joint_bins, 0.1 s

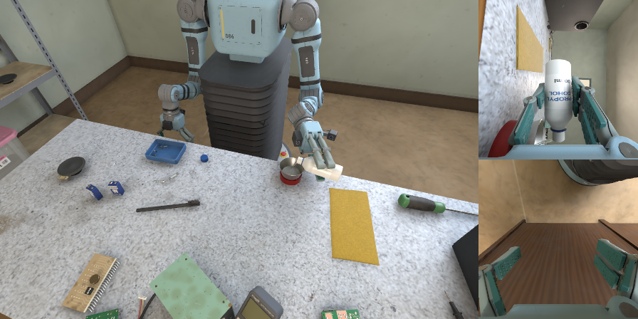R joints 5 0 113 0 -106 0, 362 -212 606, 20 0 -98, 0 100 0, 120. L joints 5 15 111 -35 -39 -42, 531 366 831, 91 40 -2, 0 6 100, 40. Torso joints 169. Camera 1006 326 1334, -64 -25 -72, -33 94 -4

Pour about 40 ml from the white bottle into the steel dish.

128 128 128 128 128 128 255 128 129 127 126 130 127 69 128
